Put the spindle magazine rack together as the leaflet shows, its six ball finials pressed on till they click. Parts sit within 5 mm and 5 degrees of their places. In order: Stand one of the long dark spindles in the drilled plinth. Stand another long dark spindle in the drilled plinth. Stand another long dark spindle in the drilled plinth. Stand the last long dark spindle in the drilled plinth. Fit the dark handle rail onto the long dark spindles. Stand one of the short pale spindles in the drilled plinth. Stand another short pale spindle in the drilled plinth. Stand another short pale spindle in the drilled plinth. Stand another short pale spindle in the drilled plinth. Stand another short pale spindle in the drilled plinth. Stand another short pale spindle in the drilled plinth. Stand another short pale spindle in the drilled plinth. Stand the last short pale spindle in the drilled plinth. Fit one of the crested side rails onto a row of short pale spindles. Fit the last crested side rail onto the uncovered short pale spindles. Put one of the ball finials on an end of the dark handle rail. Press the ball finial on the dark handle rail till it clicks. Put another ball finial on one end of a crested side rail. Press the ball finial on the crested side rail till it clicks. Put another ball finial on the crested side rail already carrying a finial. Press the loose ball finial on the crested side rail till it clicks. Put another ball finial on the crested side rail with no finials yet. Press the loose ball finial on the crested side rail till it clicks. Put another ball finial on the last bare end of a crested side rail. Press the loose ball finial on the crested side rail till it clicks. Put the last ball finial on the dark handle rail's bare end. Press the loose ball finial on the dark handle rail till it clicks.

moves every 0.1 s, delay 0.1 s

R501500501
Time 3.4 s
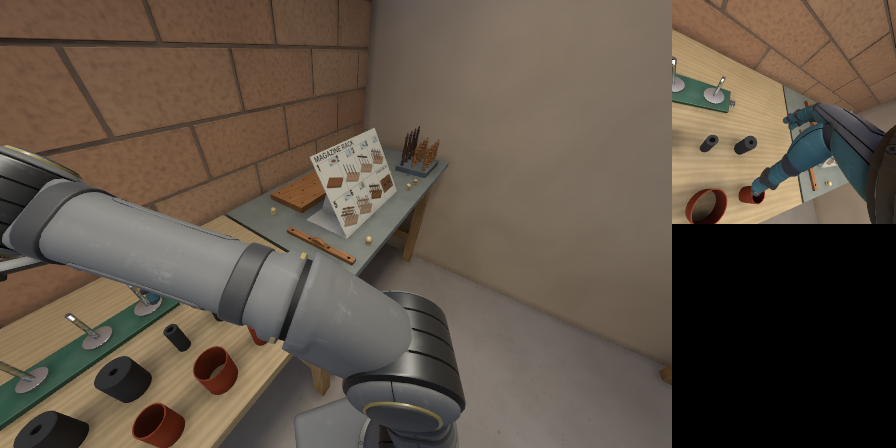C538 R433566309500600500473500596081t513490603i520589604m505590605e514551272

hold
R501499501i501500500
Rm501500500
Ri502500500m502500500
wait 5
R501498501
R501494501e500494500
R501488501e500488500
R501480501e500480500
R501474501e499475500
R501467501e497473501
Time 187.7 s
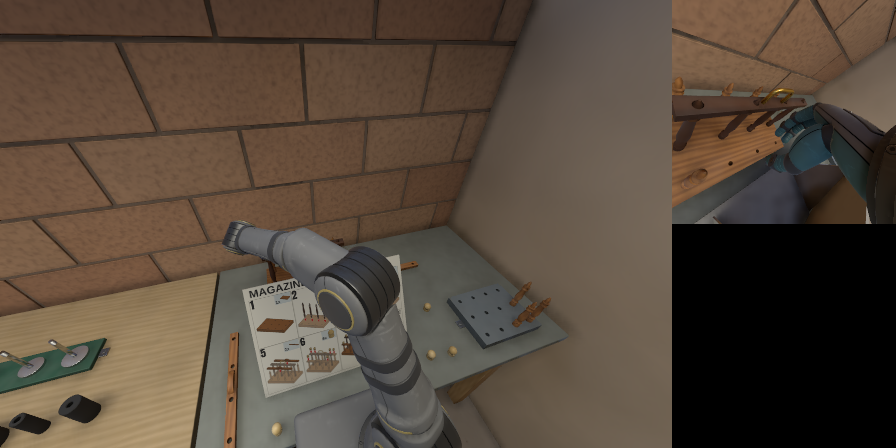C538 R468630367503600504569495572027t512520604i520559605m506559606e508564294

R574484512
R574485511
R574487510
R574489510
R574491509
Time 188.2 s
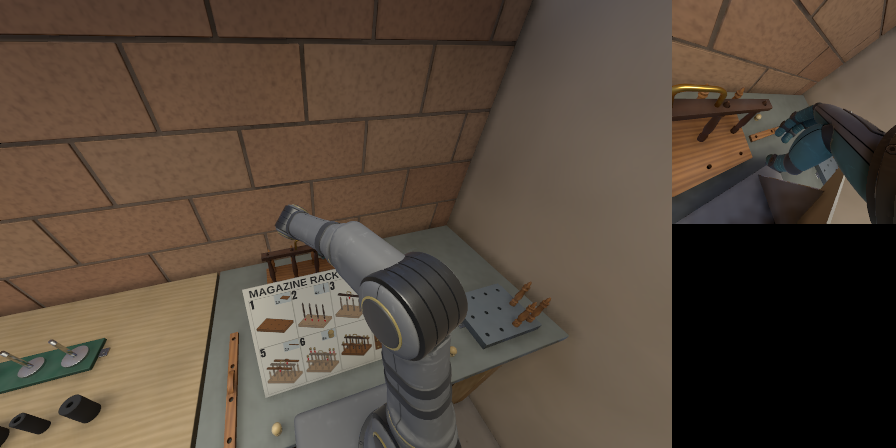C538 R497623371503600504569495572027t512520604i520559605m506559606e520557285

R575492508
R575493507
R575494507
R575495506
R575496506
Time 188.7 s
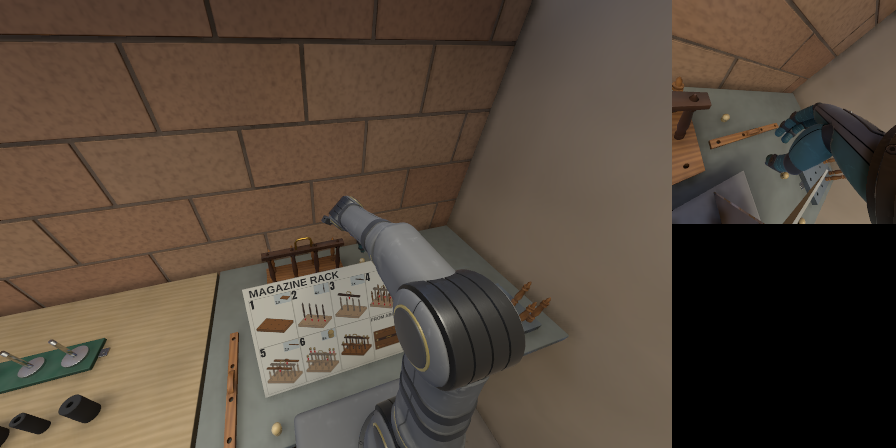C538 R526620374503600504569495572027t512520604i520559605m506559606e527555278

R575497504
R576498503
R576499501
R576500498
R575501495
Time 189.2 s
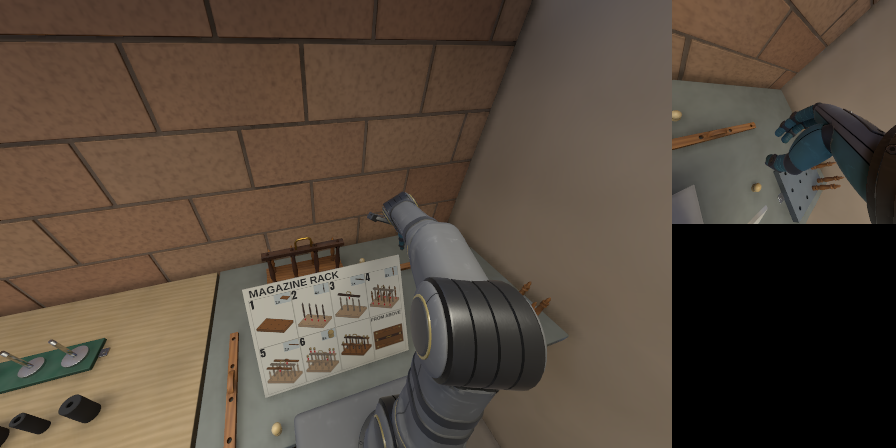C538 R555619376503600504569495572027t512520604i520559605m506559606e530555277

R575501492
R574503488
R573504485
R572506481
R571507477
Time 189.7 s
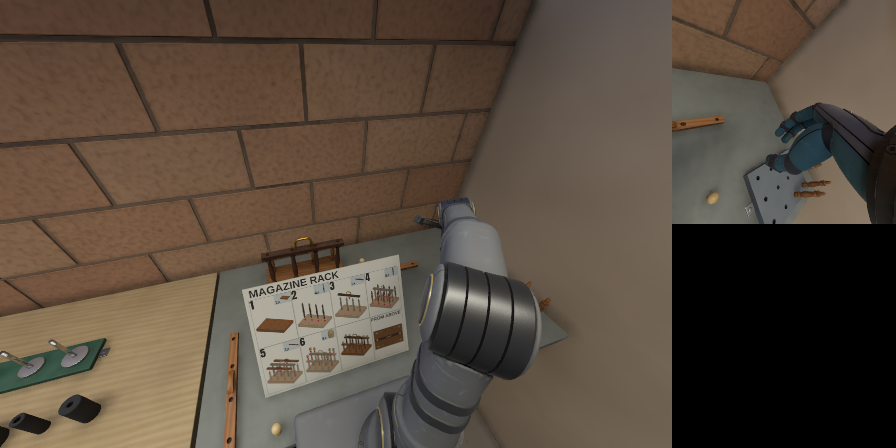C538 R585620372503600504569495572027t512520604i520559605m506559606e533556281

R570508473
R568509469
R566511465
R564512463
R563515462
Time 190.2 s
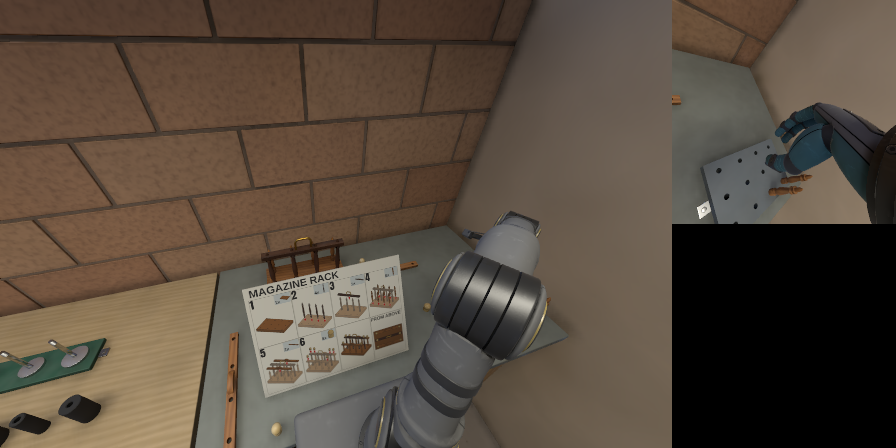C538 R614624360503600504569495572027t512520604i520559605m506559606e542559287

R562518462
R558524464
R553531467e538515502
R541535474
R527536483
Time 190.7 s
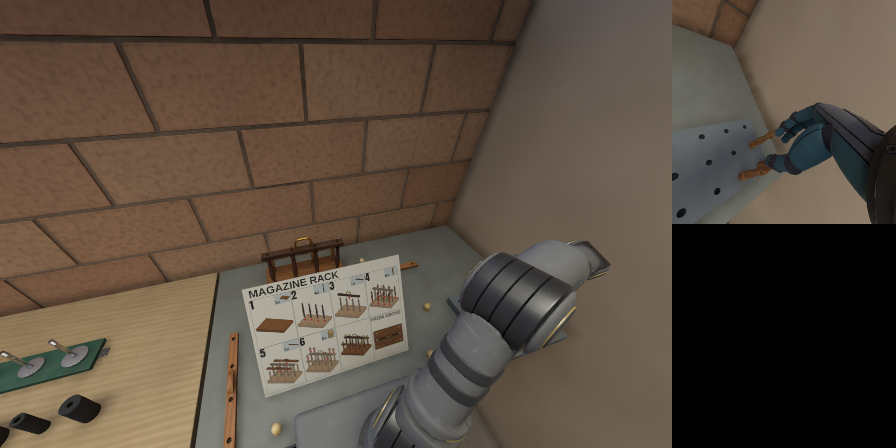C538 R638633346503600504569495572027t512520604i520559605m506559606e555564289

R513530492
hold
R500509500
hold
hold
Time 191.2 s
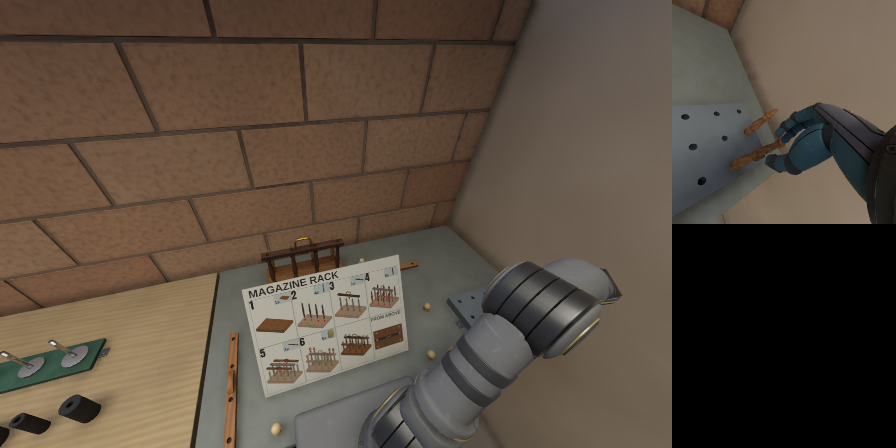C538 R643642342503600504569495572027t512520604i520559605m506559606e560566289

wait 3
R499499501
R498499501
hold
hold
R499500501
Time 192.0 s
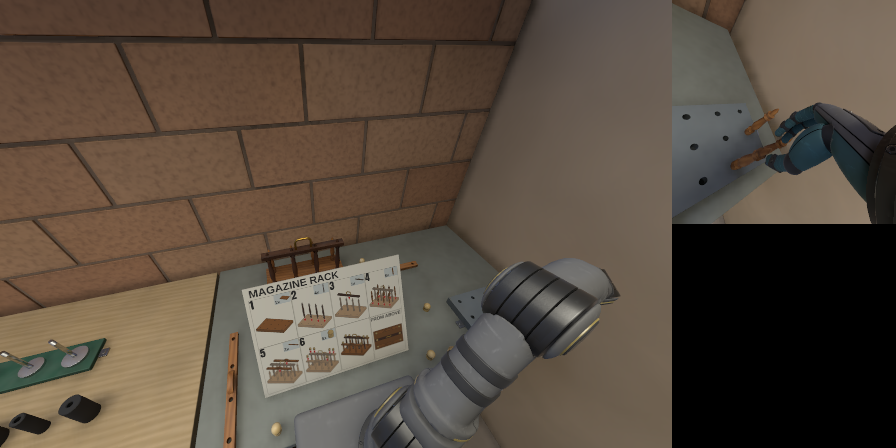C538 R642642342504600504569495572027t512520604i520559605m506559606e559566289

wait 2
R500511500
R500522500
R500531500
R500532500t500503500i500497500m500496500
R500526500t501503500i500498500m500498500
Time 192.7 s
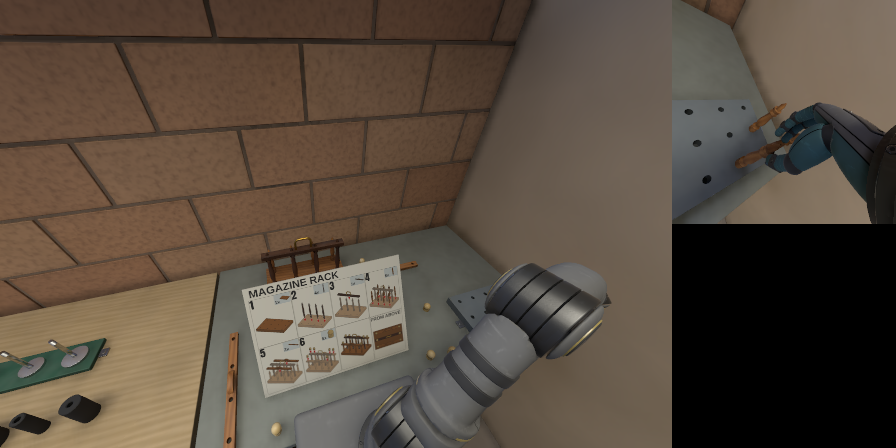C538 R642650342503600504569495572026t512520604i520559605m506559606e562568289

R500517501t501508499i499496500m499496499
Rt500501500i500499500m500499500
Rt500504499i500497499m500497499
Rt500499500i500499500m500499500
Rt500502500i500498500m500499500
Rt500499500m500499500
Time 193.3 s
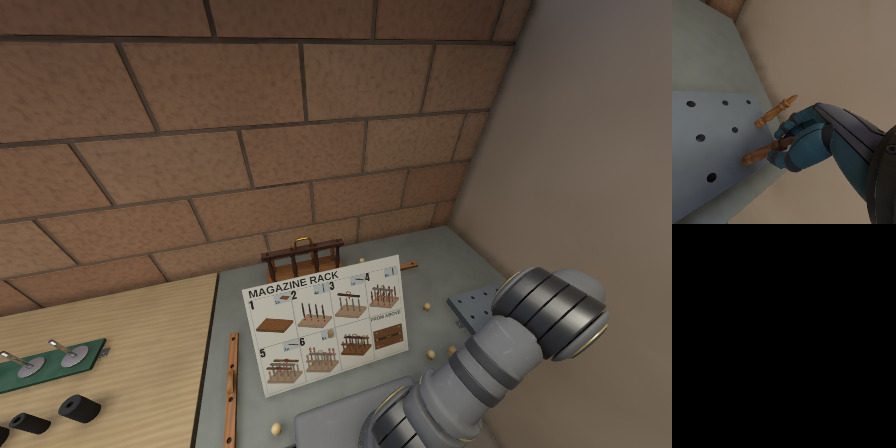C538 R642654342504600504569495572017t513525604i520554605m505555605e564569289

Rt500503500i500495500m500495500
hold
Ri500496500m500496500
R499500500i500499499m500500499
Rt500506498i499498499m500499499
Rt501507498m500498499
Rt501508498i499497499m500496499
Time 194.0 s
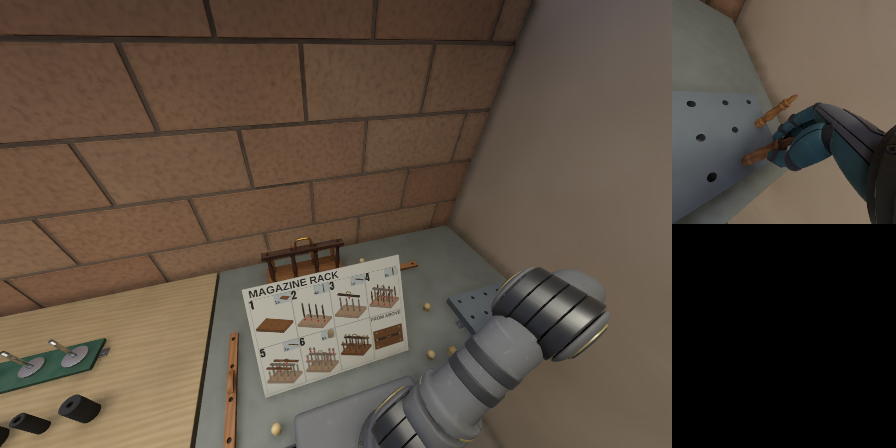C538 R642654342504600504569495572013t513526604i520551605m506552605e564569289

Rt501506499i500496499
hold
Rt500506498
hold
hold
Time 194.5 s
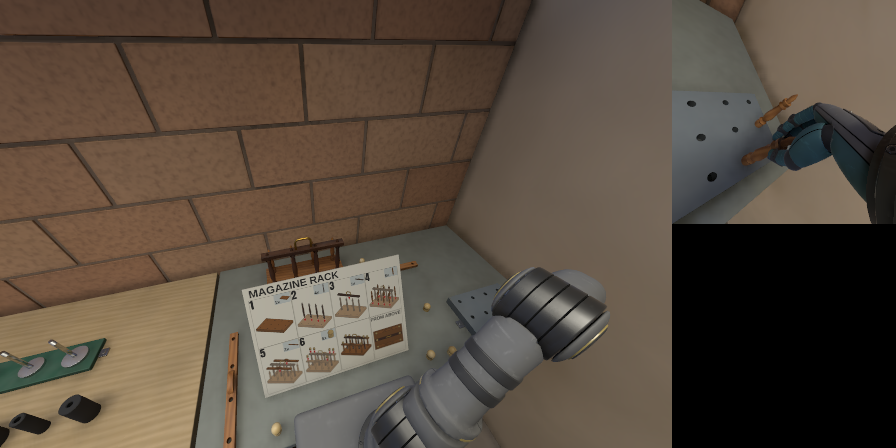C538 R642654342504600504569495572012t513527604i520551605m506551605e564569289

R500488501
R500476501
R500465501
R498461501
R495459504
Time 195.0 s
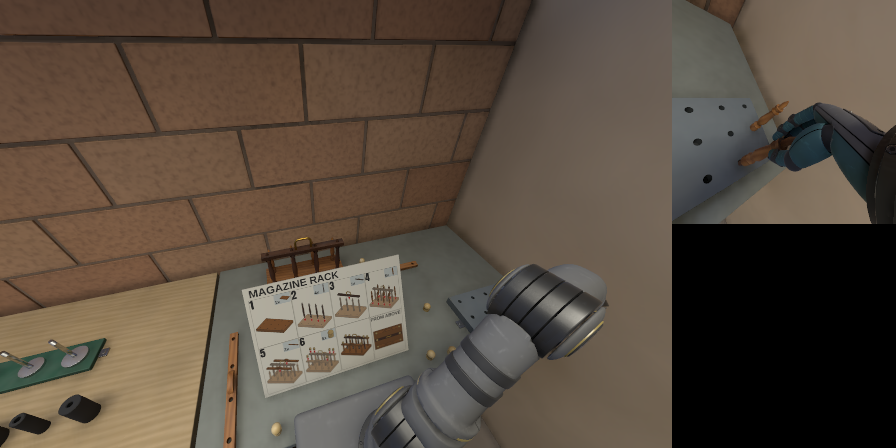C538 R642647342504600504569495572012t513527604i520551605m506551605e562567289

R488458508
R474460518
R460464528
R449469536
R443474539
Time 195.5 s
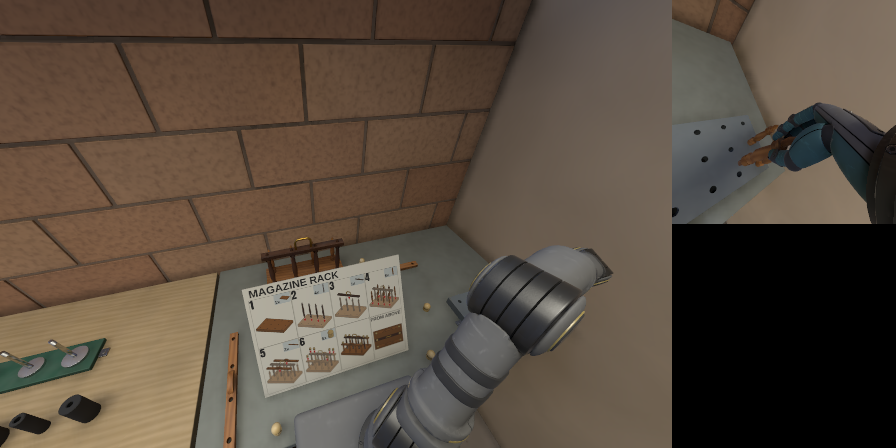C538 R634632348504600504569495572012t513527604i520551605m506551605e553563289

R439478538
R437480536
R434482532
R432484529
R430486525
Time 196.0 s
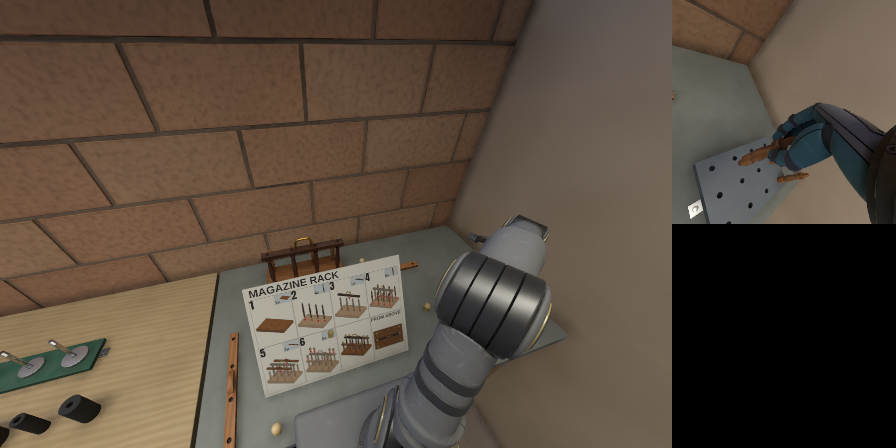C538 R610623362504600504569495572012t513527604i520551605m506551605e540558286

R430487522
R429488519500501500500
R428489516
R427489514500502500500
R426490512
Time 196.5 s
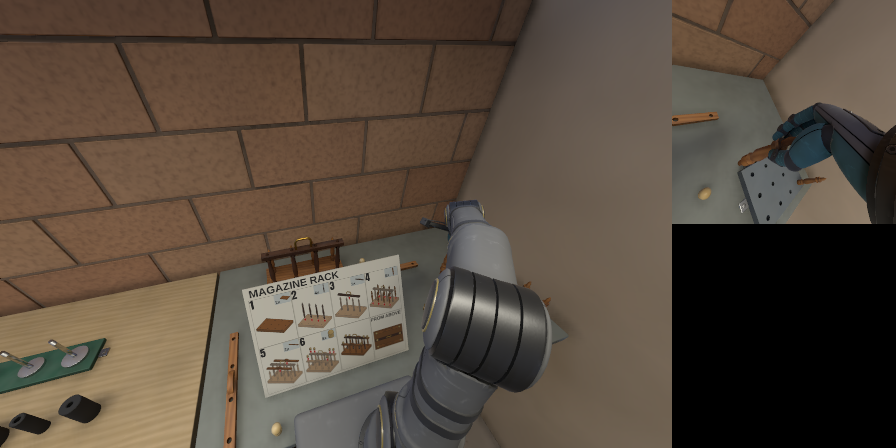C538 R582618370504600504569495572012t513527604i520551605m506551605e533556279

R426491511500502501500
R426491509500502501500
R426493508500503501500
R426494507
R426495506500503500500
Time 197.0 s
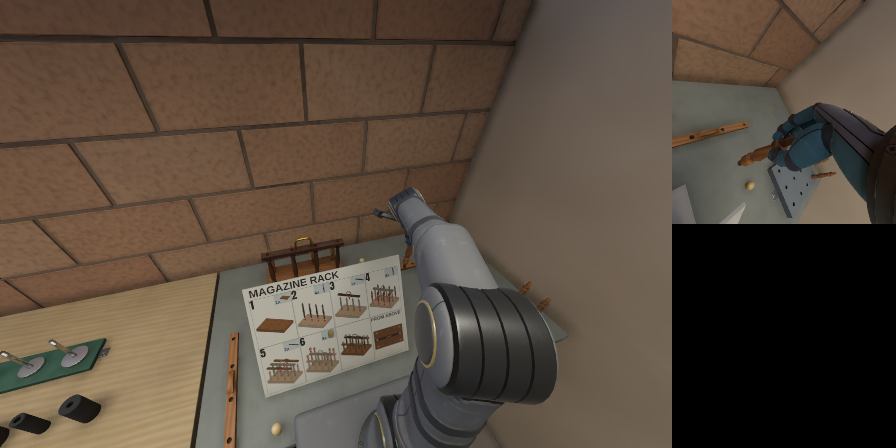C538 R550615374504600504572495570012t513527604i520551605m506552605e530555275

R426497504
R425499503500502500500
R425501501500502500500
R425503500500503500500
R426505497
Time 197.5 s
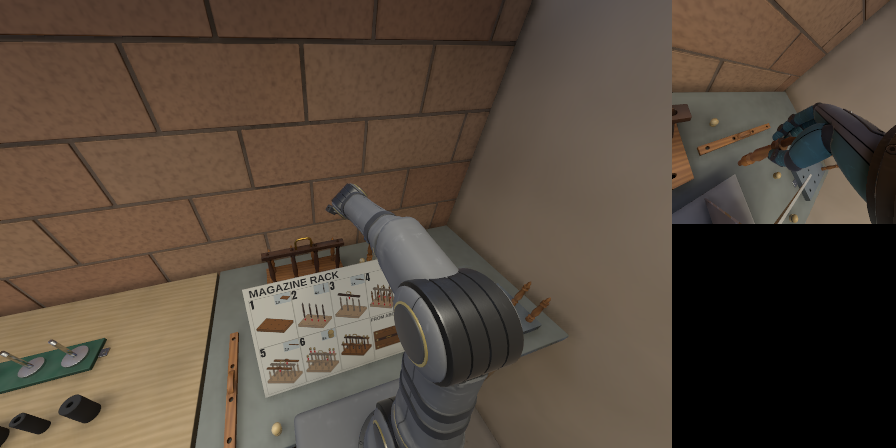C538 R524614375504600504573494568012t513527604i520551605m506552605e527556279

R426507495499503500500
R427510493
R427513492500502501500t501507498m499496498
R428516490500502501500
R429521490500502501500
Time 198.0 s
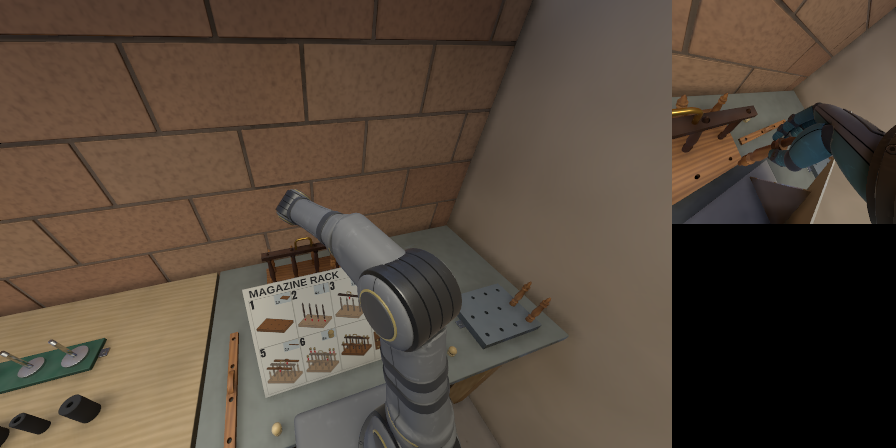C538 R494618373504600503576495565012t513527604i520551605m505551605e519558288

R433526490500502500500
R441535491500502500500
R452543492
R469545494
R483543497
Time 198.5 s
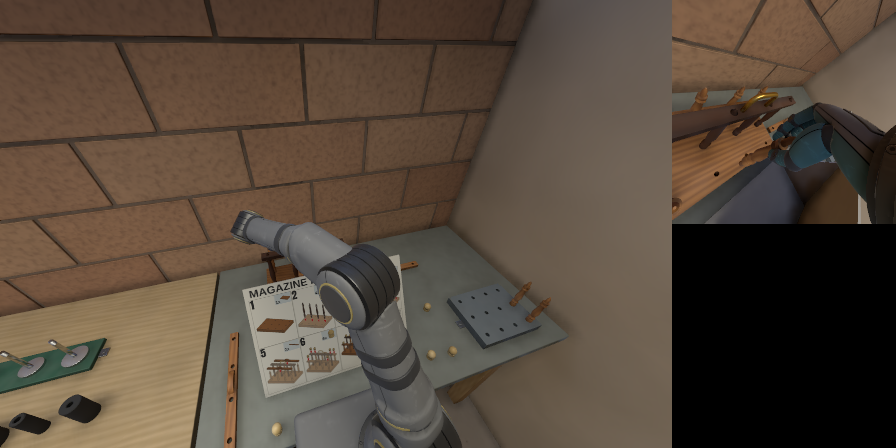C538 R469632369505600503578494563011t513527604i520550605m505551605e505567298

R495539499
R499534500
R501525501
R501517501
R501509501
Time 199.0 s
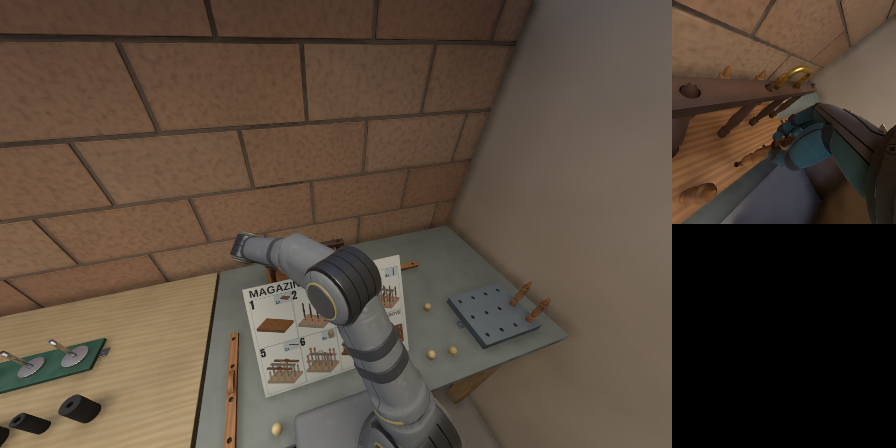C538 R467644369504600503578495563011t513527604i520550605m505551605e502570301

R501505500
hold
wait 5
R502499500
hold
hold
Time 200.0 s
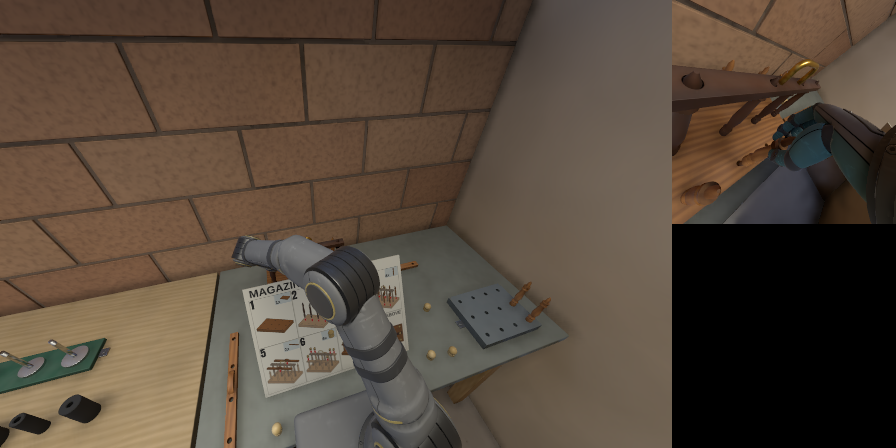C538 R467646369504600503578495563011t513527604i520550605m505551605e502570301

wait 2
R502501502
R502503502
R502505502
R501507501
R501508501
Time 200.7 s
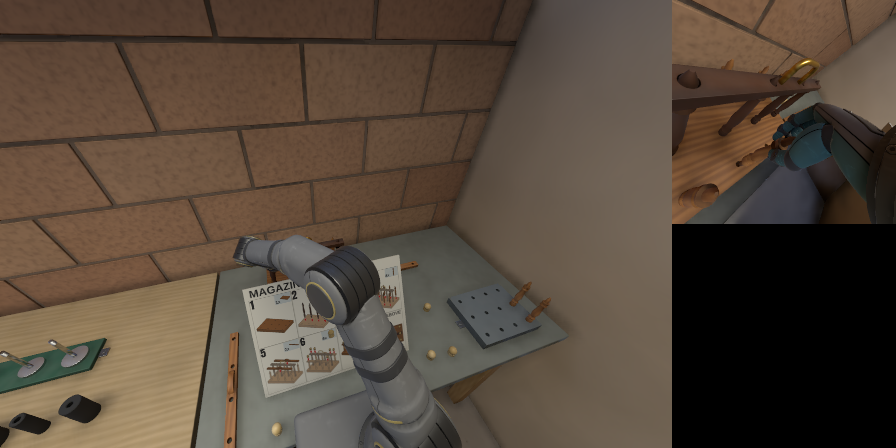C538 R468647369504600503578495563011t513527604i520550605m505551605e502571301

R500508501
hold
hold
R501500500
Rt499507498i499497499m501497499
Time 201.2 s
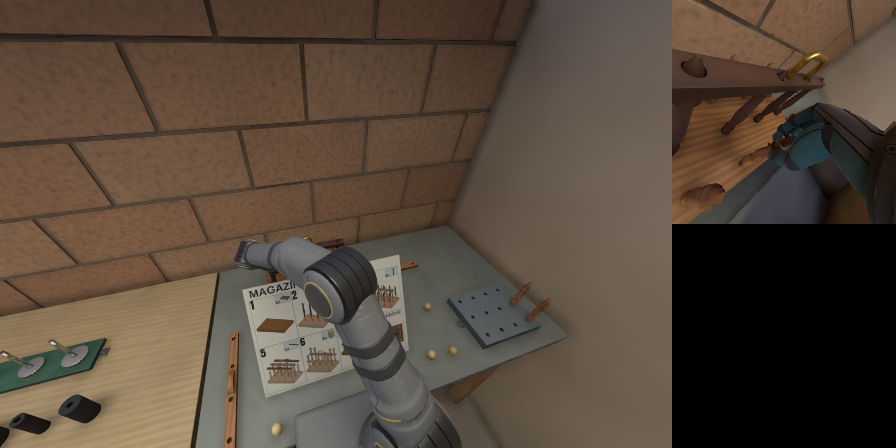C538 R468649369504600503578495563011t513527604i520550605m505551605e501572302

hold
hold
R501505500
R501509500t500505499i499498499m500497499
R501514500t500502500i500499500m500499500
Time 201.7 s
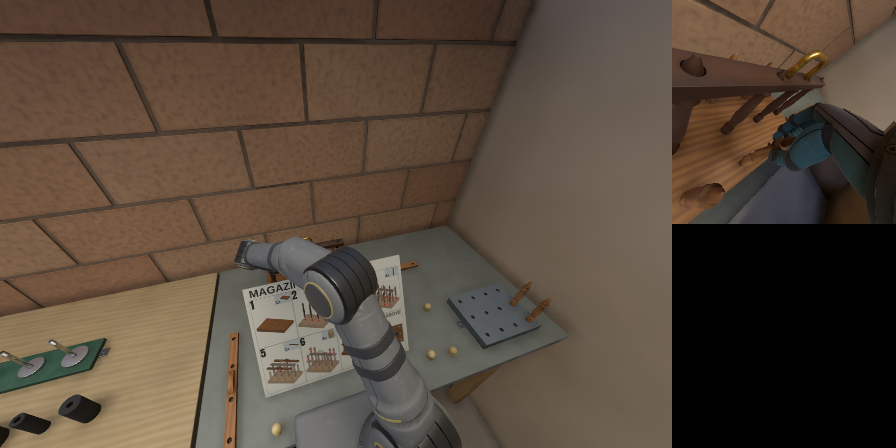C538 R468650369504600503578495563011t512527604i520550605m506552605e501571302

R501514500t500499500i500501500m500501500
R501510500t500499500i500501500
Rt500498500i500502500m500502500
Rt500498500i500503500m500503500
Rt500495500i500507500m500506500
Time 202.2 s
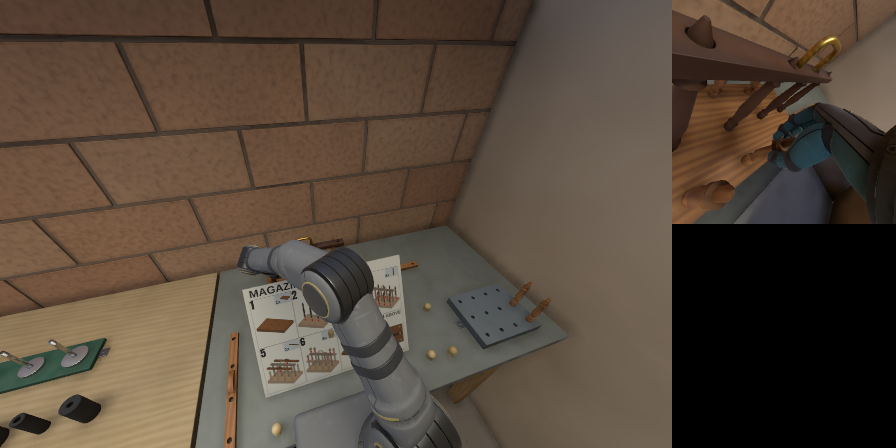C538 R468654369504600503578495563015t512525604i520552605m506553605e500573303

hold
R500500500i500505500
Rt501498500
R501495500
R501483500
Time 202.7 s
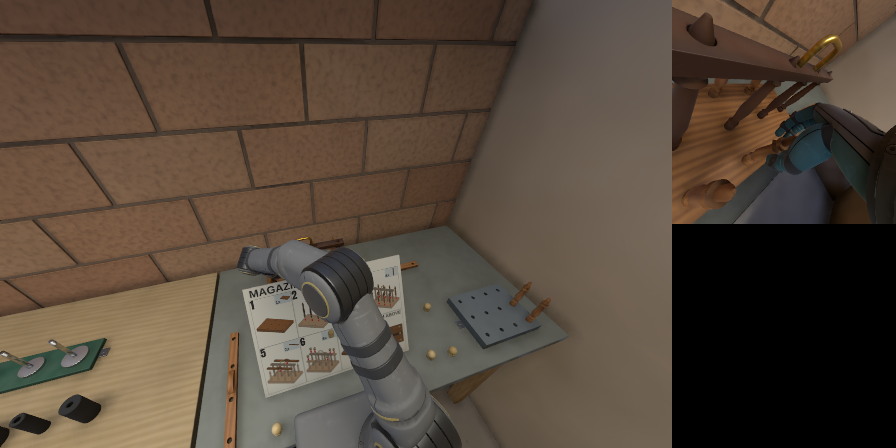C538 R468654369504600503578495563027t512520604i520559605m506559605e500573303

R501471500
R501462500e511490494
R507457501500501500500
R520453503
R536453504500502500500
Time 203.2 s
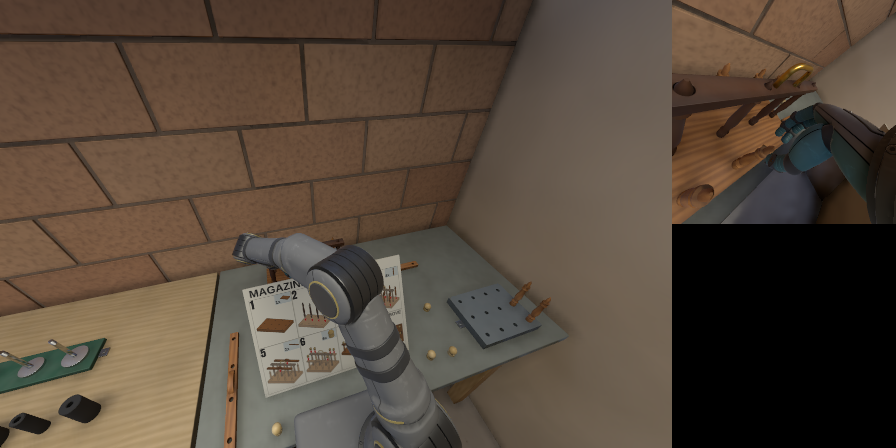C538 R469642369504600503578495563027t513520604i520560605m506559605e503570301

R553459505
R565468505500502500500
R572477506500502500500
R575483506500503500500
R577488506499503500500
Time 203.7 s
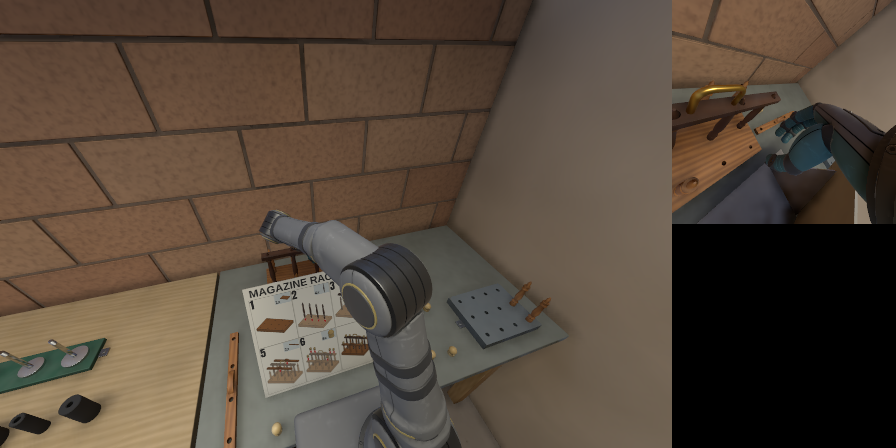C538 R493628371504600503579495560027t513520604i520560605m506559605e517560291

R577490506499503500500
R577492506500503500500
R577492506500503499500
R578493505500503499500
R578494504500503499500
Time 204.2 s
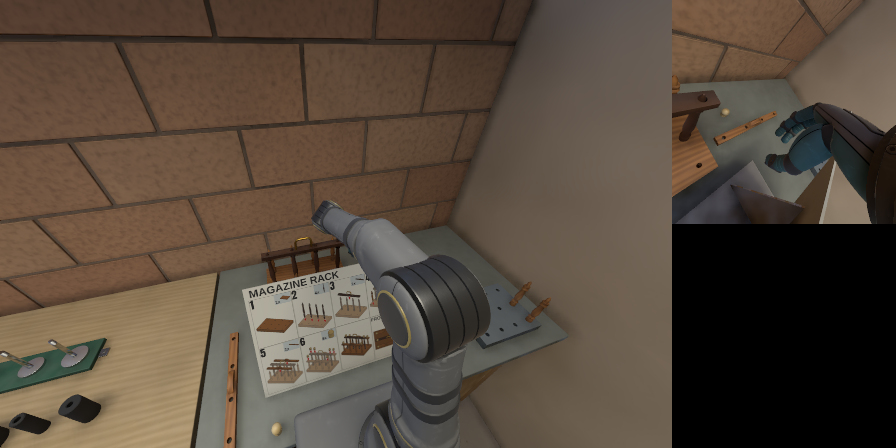C538 R520625373504600503582495558027t513520604i520560605m506559605e524557284

R578495503500503500500
R577496503500503500500
R577497502500503500500
R577498501
R578499500500502499500
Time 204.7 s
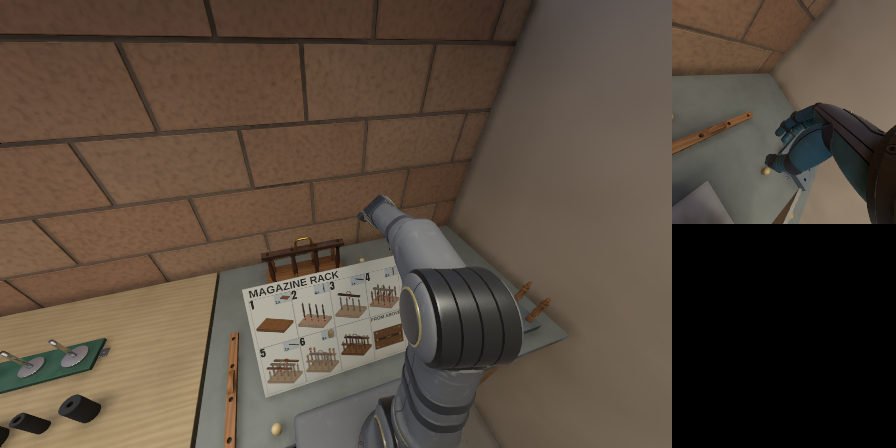C538 R550623374504600502584495554027t513520604i520560605m506559605e528556281

R578500498500502499500
R577501496
R577502494501502500500
R577502492
R577503491
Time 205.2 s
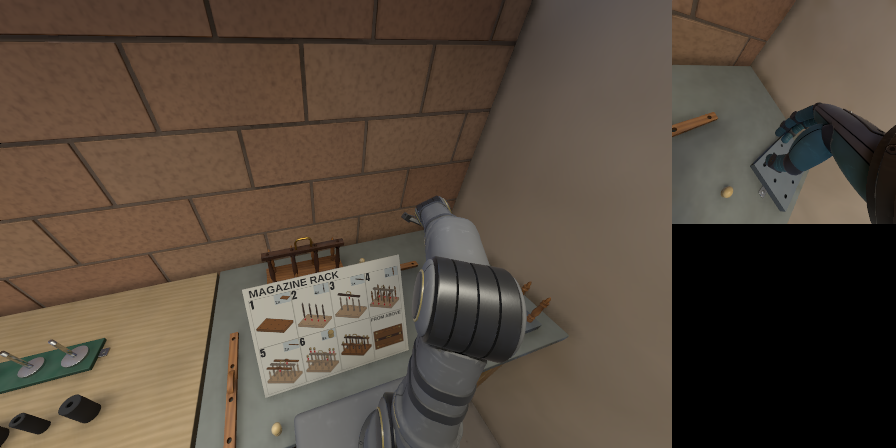C538 R584623372504600502585495552027t513520604i520560605m506559605e533557285

R577503490
R577504489
R576504488
R576506487
R576507486
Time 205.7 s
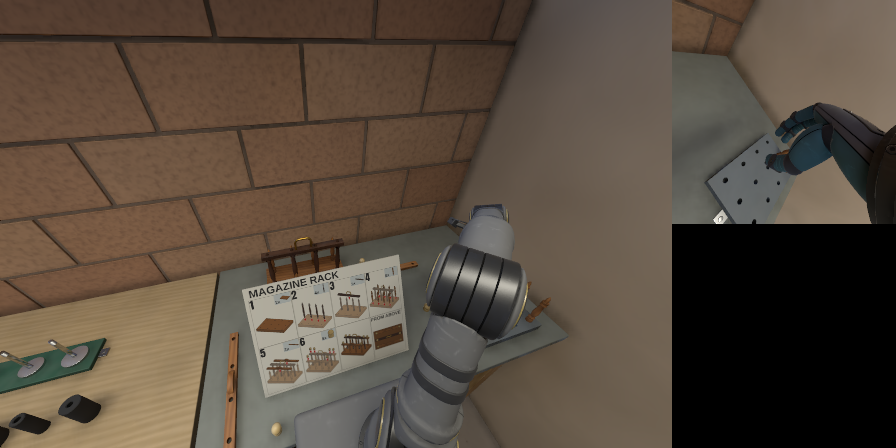C538 R611625369504600503585495552027t513520604i520560605m506559605e539560291

R575509486
R575512486
R571519487
R566528487
R553535490
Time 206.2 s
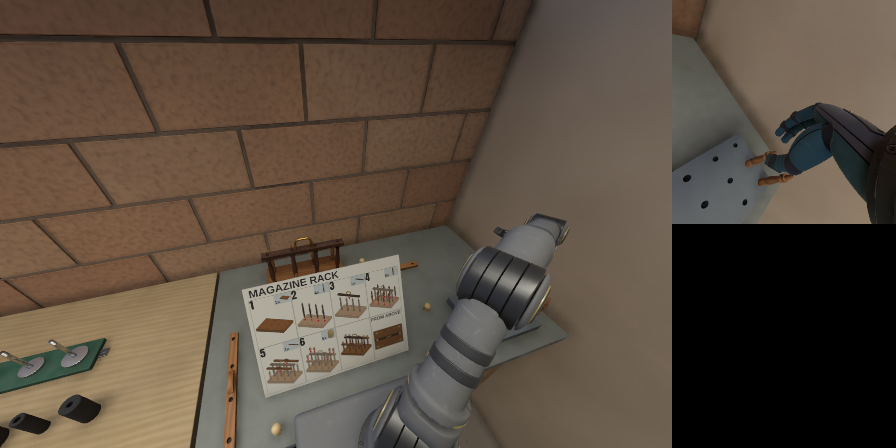C538 R640630363504600503585495552027t513520604i520560605m506559605e555568298

R534537493
R517531497
R506520499
hold
hold
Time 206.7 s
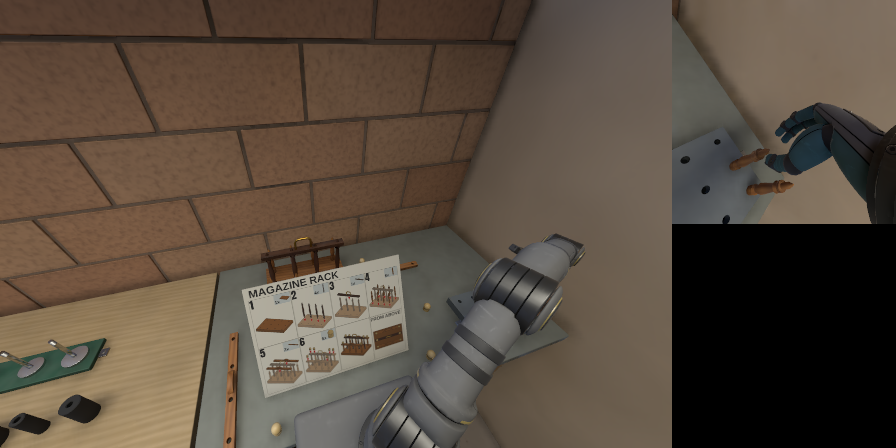C538 R650638361504600503585495552027t513520604i520560605m506559605e565572301

hold
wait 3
R498500500
hold
R498500501
R499499501
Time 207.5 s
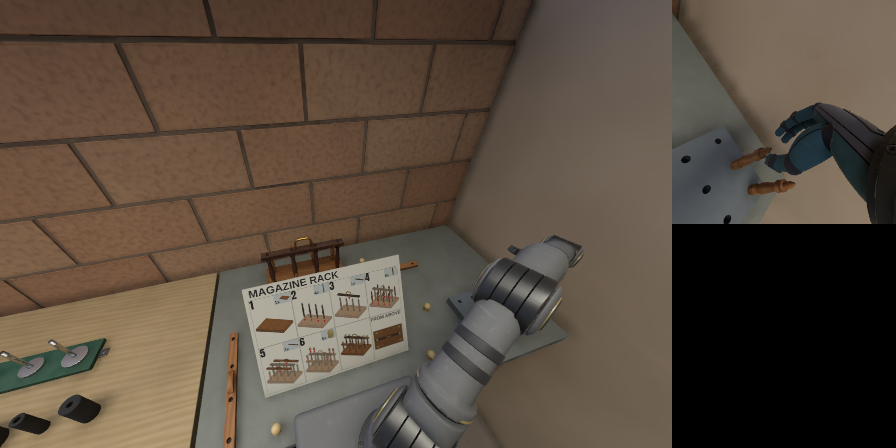C538 R651642361504600503585495552027t513520604i520560605m506559605e566576301

R499499501
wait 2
R499511500
R500521500
R500531499
R500532500t500502500i500498500m499497500
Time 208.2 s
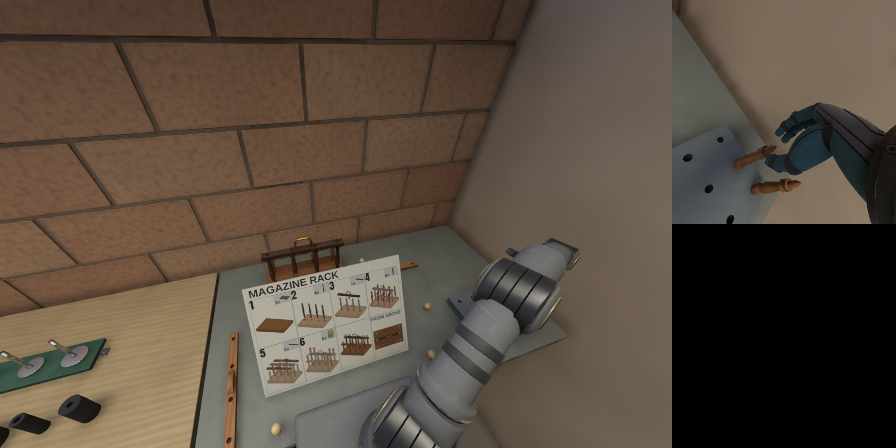C538 R651647361504600503585495552027t513520604i520560605m506559605e566577301

R499525500i500499500m499499500
R499516500t500506499i500498500m500497499
Rt500503500i500497500m500498500
R500503500i500499500m500498500
Rt500499500i500499500
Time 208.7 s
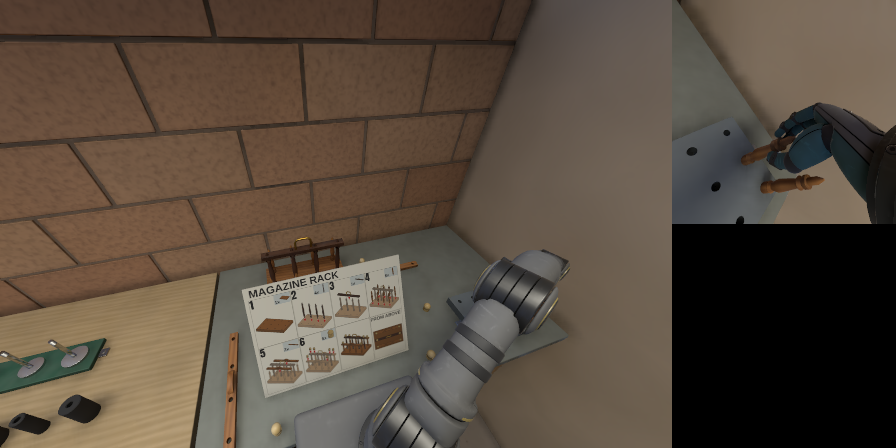C538 R651654360504600503585495552020t513524604i520557605m505556605e568579302

Rt500501500i500499500
R499500501t500505499i499497499m500497499
Rt500503500i500496500m500495500
hold
Rt500502501i500497501m500496501
Rt500497500i500496500m500501500
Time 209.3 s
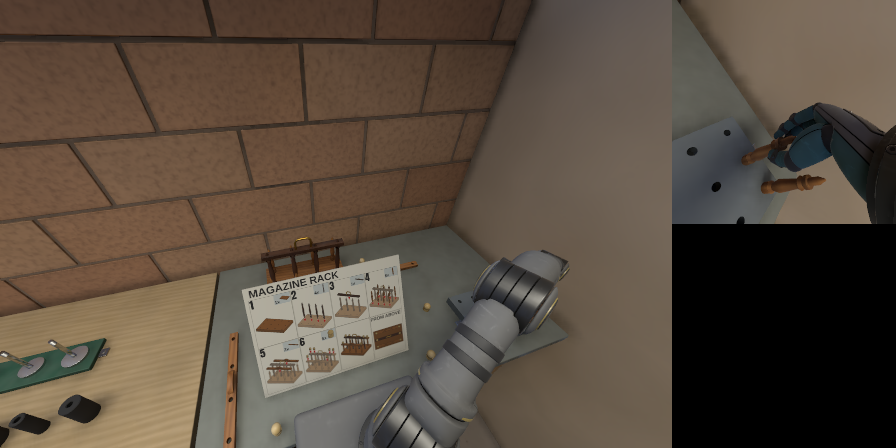C538 R651654361504600503585495552014t513526604i520553605m505552605e568580302

Rt500501499i500500499m500499499
Rt500504498i500500499m500498498
Rt500504499i500502500m500498499
Rt500503500i499500500
Rt500503500i500498500m500498500
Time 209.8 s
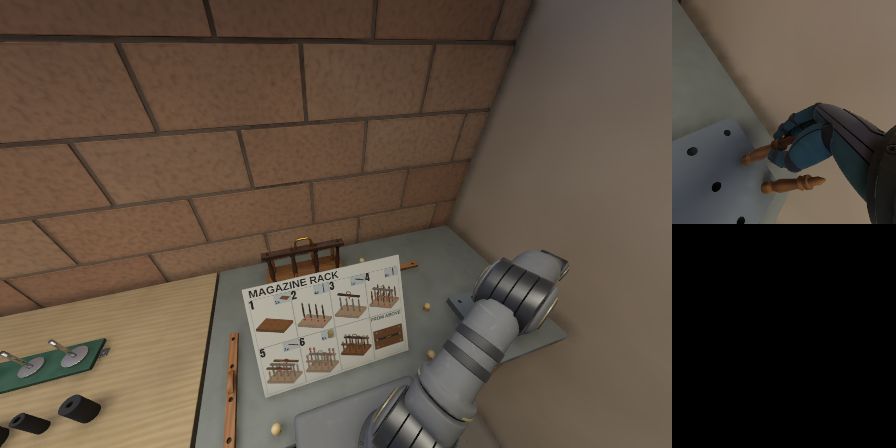C538 R651654361504600503585495552013t513526603i520553605m505551605e568580302

hold
Rt500504499
hold
Rt500505499m500497499
R500493500
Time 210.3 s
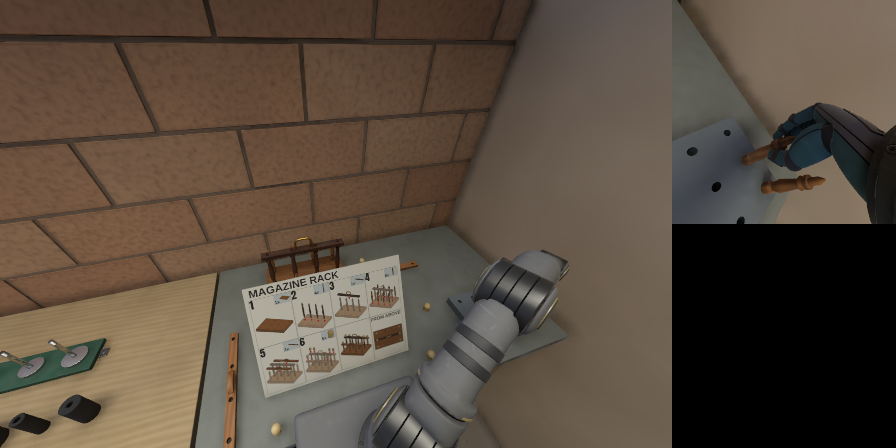C538 R651654361504600503585495552012t513527604i520552605m505551605e568580302

R500482500i499498499
R500470500
R499463500
R496458501
R491456502
